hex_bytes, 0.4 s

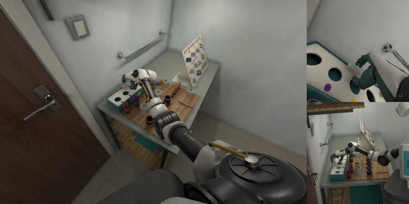R -165 538 649, -32 91 27, -76 -41 50, 39, tips 16 27 123, 24 81 126, 6 82 126, -10 40 66, -21 39 59. Base. Head -28 45. Camera 623, 2 74 67, 100 -2 0

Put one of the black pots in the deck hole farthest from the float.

88D78959F8F88337839A97F87EF8067FE7D57F97FD7CE7FA800800800800800800800800800800800
